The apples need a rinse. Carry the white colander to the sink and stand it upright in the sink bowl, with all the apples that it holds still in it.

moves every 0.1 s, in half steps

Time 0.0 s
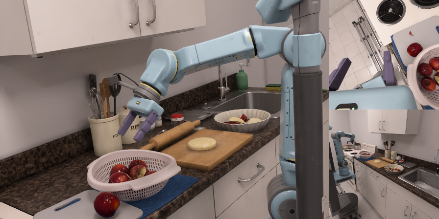C514 R468569468440568459446503584072e580528479

hold
B500498500
B500492500
B500484500
B500476500
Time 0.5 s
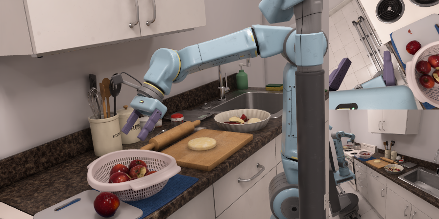C514 R471569472440569459446503584072e582528481

B500468500
B501461500
B501455500
B500449500
B500444500
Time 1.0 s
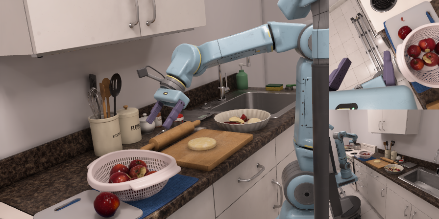C514 R486569491440568459446503584072e596528499

B500441500
B501438501
B501434501
B500432500
B500431500
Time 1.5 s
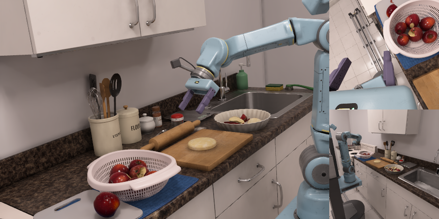C514 R509569518440568459446503584072e618528526

B501433500
B501435500
B500437500
B500439500
B500444500
